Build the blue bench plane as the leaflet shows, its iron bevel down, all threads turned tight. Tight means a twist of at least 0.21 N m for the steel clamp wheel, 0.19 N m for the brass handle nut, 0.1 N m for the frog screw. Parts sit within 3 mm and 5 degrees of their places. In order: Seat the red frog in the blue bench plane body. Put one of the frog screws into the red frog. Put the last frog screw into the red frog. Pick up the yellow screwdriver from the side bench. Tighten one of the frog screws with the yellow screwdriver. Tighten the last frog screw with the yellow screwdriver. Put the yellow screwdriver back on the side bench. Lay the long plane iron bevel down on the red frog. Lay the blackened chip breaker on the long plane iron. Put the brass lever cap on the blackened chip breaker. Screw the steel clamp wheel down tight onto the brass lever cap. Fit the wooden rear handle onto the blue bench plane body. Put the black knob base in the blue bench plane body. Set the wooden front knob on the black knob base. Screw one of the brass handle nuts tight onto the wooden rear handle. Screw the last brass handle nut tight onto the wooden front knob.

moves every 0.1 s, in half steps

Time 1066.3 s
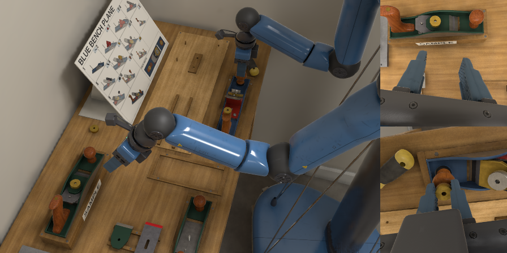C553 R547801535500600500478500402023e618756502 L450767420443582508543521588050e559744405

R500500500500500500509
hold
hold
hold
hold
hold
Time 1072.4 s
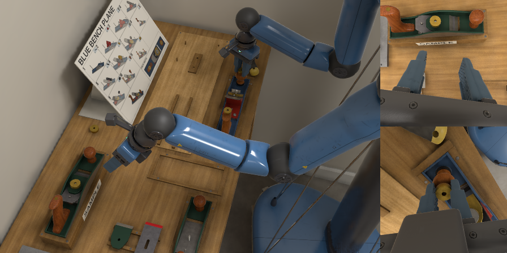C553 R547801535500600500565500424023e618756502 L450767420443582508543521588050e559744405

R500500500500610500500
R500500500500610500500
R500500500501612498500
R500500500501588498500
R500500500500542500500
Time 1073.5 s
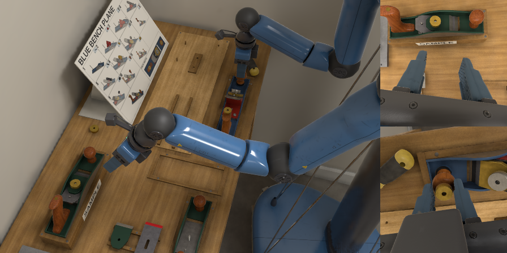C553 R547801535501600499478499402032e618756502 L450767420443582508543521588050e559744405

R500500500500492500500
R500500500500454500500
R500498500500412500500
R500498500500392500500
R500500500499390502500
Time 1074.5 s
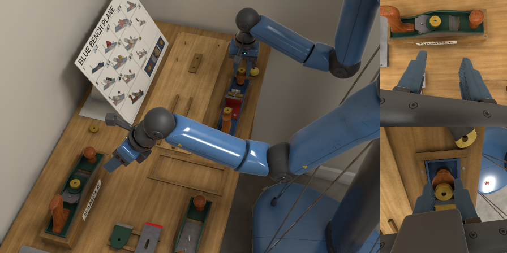C553 R547801535500600500600500494032e618756502 L450767420443582508543521588050e559744405

R500498500498390499500
R500500500498390499500
R500500500500388500500
R500500500500388500500
R500500500500388500500
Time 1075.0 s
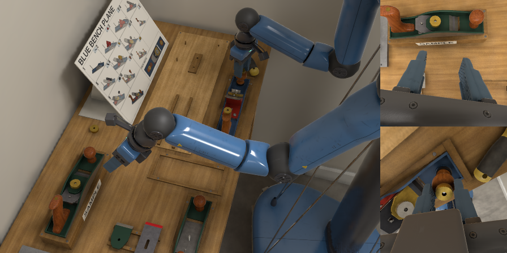C553 R547801535501600500555500584032e618756502 L450767420443582508543521588050e559744405

R500500500499390502500
R502498501497390501500
R502498501500388500500
R500500500500388500500
R501500498500388500500
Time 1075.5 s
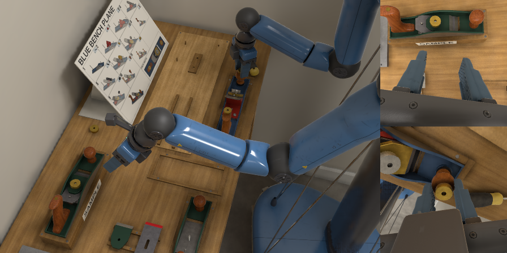C553 R547801535500600500464501593032e618756502 L450767420443582508543521588050e559744405

R500500500500388500500
R500500500500390500500
R500498500500390500500
R500498500500388500500
R500500500499388502500
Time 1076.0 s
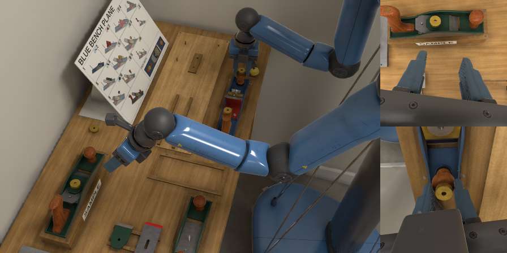C553 R547801535501600500400501504032e618756502 L450767420443582508543521588050e559744405

R500500500499390502500
R500500500500398500468
R500500500500436500500
R500500500500476500500
hold
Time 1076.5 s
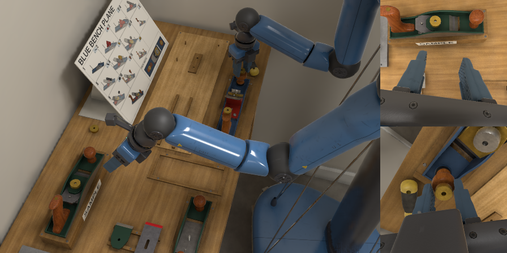C553 R546801535500600500416500446025e618756502 L450767420443582508543521588050e559744405

hold
hold
R500498500500508500500
R500498500500550500500
R500498500500592500500
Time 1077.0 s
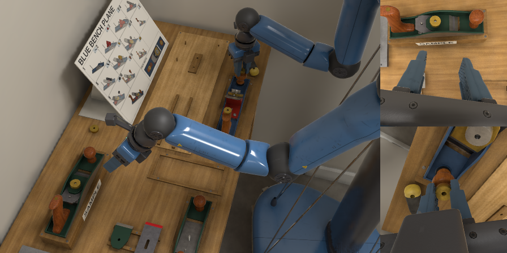C553 R547801535500600500408500460022e618756502 L450767420443582508543521588050e559744405

R500498500500610500500
R500498500500614500500
R500498500500616500500
R500498500500616500500
R500498500501616498500
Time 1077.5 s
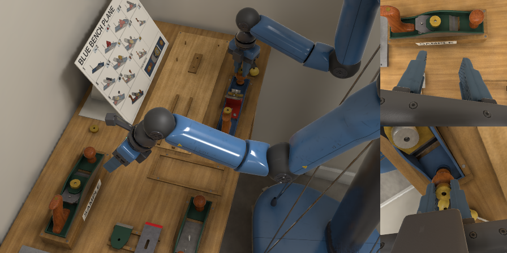C553 R547801535500600500429500570022e618756502 L450767420443582508543521588050e559744405

R500498500501616498500
R500498500501614498500
R500498500500614500500
R500498500500616500500
R500498500501616498500
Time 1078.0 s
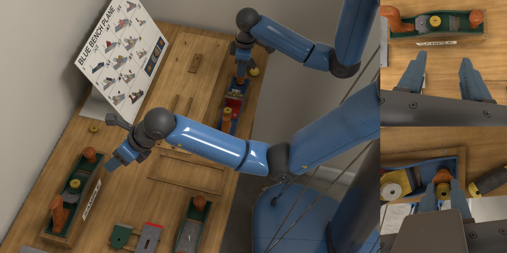C553 R547801535500600499529500596022e618756502 L450767420443582508543521588050e559744405

R500498500501614498500
R500498500501616498500
R500498500501616498500
R500498500501606498500
R500498500503566499500
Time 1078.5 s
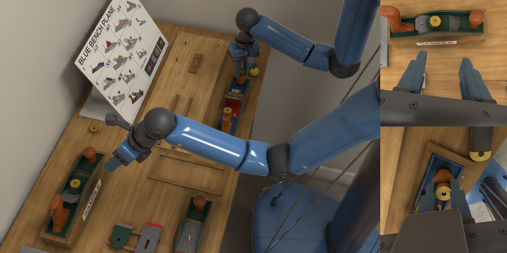C553 R547801535500600499597500525022e618756502 L450767420443582508543521588050e559744405

R500498500502524501500
R500498500500504500500
hold
R500498500500504500500
R500498500500520500500
R500498500500538500500
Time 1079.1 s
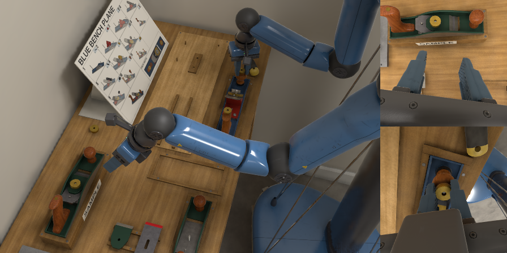C553 R547801535500600500599500514022e618756502 L450767420443582508543521588050e559744405

R500498500500546500500
R500500500500548500500
R500500500500548500500
R500500500500548500500
R500500500500548500500
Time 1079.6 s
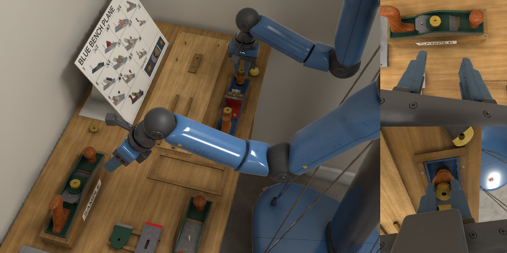C553 R547801535500600499596500471022e618756502 L450767420443582508543521588050e559744405

R502500501501548498500
R502500501501538498500
R500500500500484500500
hold
hold
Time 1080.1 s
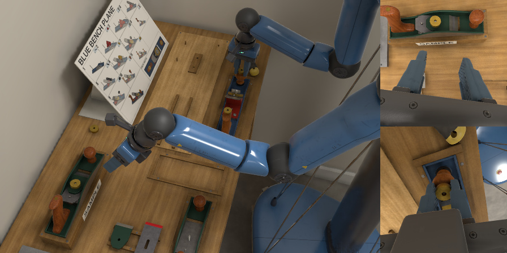C553 R547801535500600500592500460022e618756502 L450767420443582508543521588050e559744405

hold
hold
R501498498500536500500
R501496498500568500500
R500494500500552500500
R500496500500522500500
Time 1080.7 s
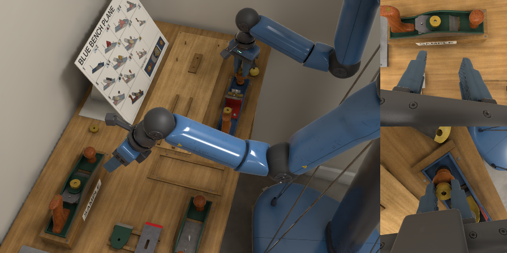C553 R546801535500600499576499435023e618756502 L450767421443582508543521588050e559744405

hold
hold
R500500500500500500500
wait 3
R500500500500500500511
hold
hold
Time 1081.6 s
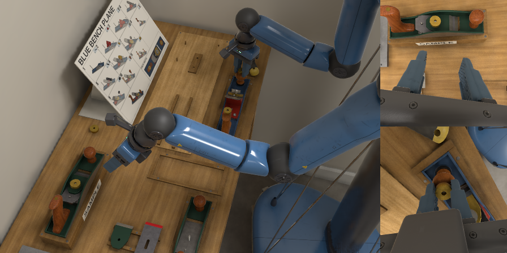C553 R546801535500600500575499434023e618756502 L450767420443582508543521588050e559744405

hold
hold
hold
hold
R503498499
hold
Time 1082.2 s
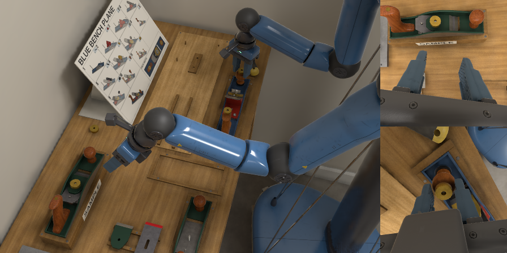C553 R547801535500600499575499434034e618756502 L450767420443582508543521588050e559744405

hold
R500500500
R500498500
R497476501501502503500
R495450502502502505536
R481442510507502515500
R463448518514500531500
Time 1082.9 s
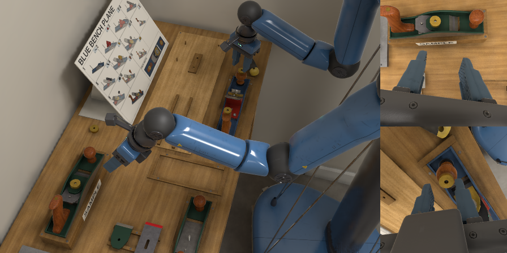C553 R544793536494600502574506433034e618756502 L450767420443582508543521588050e559744405

R447448523521500546500
R436442527524500556500
R443436526523500553500
R456438520521500546500
R474458512513500528500
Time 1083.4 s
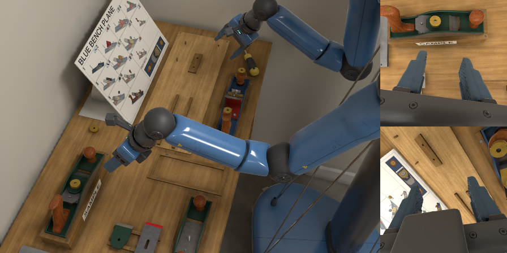C553 R530777542451585521561550439070e627755498 L450767420443582508543521588050e559744405

R492484504505500510500
R497498501
hold
hold
hold
hold
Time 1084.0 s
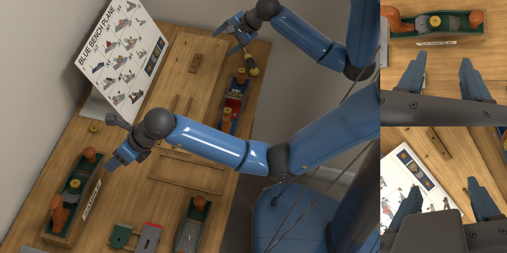C553 R529775543448582523558554440070e628755498 L450767420443582508543521588050e559744405

R503502499
hold
hold
hold
hold
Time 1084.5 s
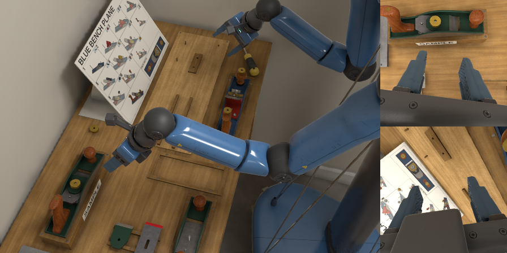C553 R529775543448582523559554440070e628754498 L450767420443582508543521588050e559744405

hold
hold
hold
hold
hold
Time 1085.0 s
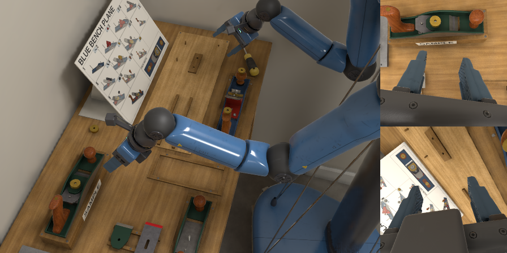C553 R529775543448582523559554440070e628754498 L450767420443582508543521588050e559744405

done
